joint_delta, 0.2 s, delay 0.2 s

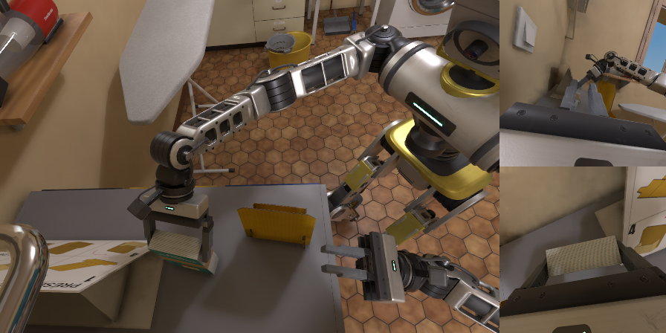R joints 90 4 -56 34 -104 73 -24, 688 -22 1025, 39 47 -79, 76 -64 0, 110. L joints 40 69 -63 136 -64 -38 -56, 447 140 1062, 80 -50 34, -54 -84 3, 22. Torso joints 350. Base. Camera 572 202 1552, -15 -52 -84, -89 45 -11

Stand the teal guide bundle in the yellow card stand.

R492502498506498493502501 L500500500500500500501500
